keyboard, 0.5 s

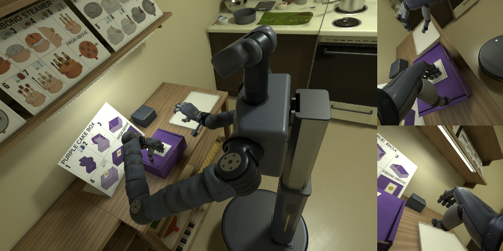R -215 791 878, -59 64 50, -49 -77 41, 45, tips 15 17 124, 21 77 126, 4 77 125, -13 77 122, -28 80 109. L -337 842 666, -8 99 -14, -43 -16 -89, 64, tips 15 -7 125, 21 -87 125, 3 -85 125, -12 -87 122, -27 -89 109. Base. Camera 950, -15 70 70, 98 20 0

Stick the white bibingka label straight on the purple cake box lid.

L> a15 r46 s55 middle 0 -1 0
